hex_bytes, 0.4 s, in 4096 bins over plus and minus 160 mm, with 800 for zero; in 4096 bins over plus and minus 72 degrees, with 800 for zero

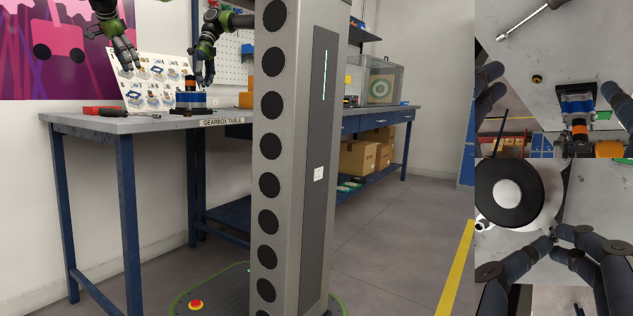R -126 -53 1191, -3 99 15, 47 -12 87, 0, tips 0 -9 144, 12 10 147, -12 2 144. L -344 -95 984, 32 93 20, -53 0 85, 96, tips 0 57 145, 12 -56 147, -12 -56 147. Base. Camera 918, 0 20 98, 100 -1 0

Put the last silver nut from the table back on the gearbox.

7F27FB871800800800FFF8008008008008008008008008008008008008008008003CE800800800800800800800800800800800800
